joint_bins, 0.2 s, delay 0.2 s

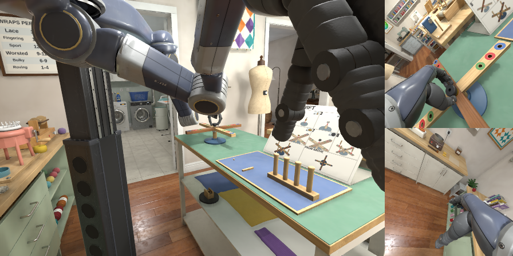R joints -26 69 57 104 -73 -89 1, 468 -394 333, 2 1 -100, 41 -91 0, 96, tips 15 -12 123, 21 106 124, 4 106 125, -13 107 122, -28 104 102. L joints 74 36 20 73 22 -91 -61, 218 682 128, 0 0 -100, -89 -45 0, 28, tips 14 -24 124, 24 -67 126, 6 -68 125, -10 -42 56, -22 -41 51. Torso joints 678. Base. Camera 409 -523 375, -27 94 -22, 96 27 -4

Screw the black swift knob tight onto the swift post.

128 128 128 128 128 128 128 255 128 128 128 128 128 128 128 128 128 128 128 128 128 128 128 102 116 130 145 74 148 220 91 128 127 128 128 126 128 128 129 128 128 128 130 128 129 130 128 128 128 128
